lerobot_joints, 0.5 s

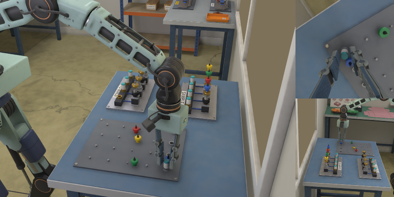R joints 7 65 7 57 -8 59 -82, 687 -38 32, 1 0 -100, -99 13 -1, 26. Torso joints 397. Base. Camera 863 -750 673, -27 82 -51, 95 31 0
{"j1.pos": 6.7, "j2.pos": 64.6, "j3.pos": 7.3, "j4.pos": 56.7, "j5.pos": -7.6, "j6.pos": 58.8, "j7.pos": -82.0, "grip.pos": 19, "t1.pos": 396.9, "forward.pos": 0.0, "left.pos": 0.0, "turn_left.pos": 0.0}

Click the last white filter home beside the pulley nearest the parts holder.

{"j1.pos": 6.7, "j2.pos": 64.6, "j3.pos": 7.3, "j4.pos": 56.7, "j5.pos": -7.6, "j6.pos": 58.8, "j7.pos": -82.0, "grip.pos": 0, "t1.pos": 396.9, "forward.pos": 0.1, "left.pos": 0.1, "turn_left.pos": 0.0}
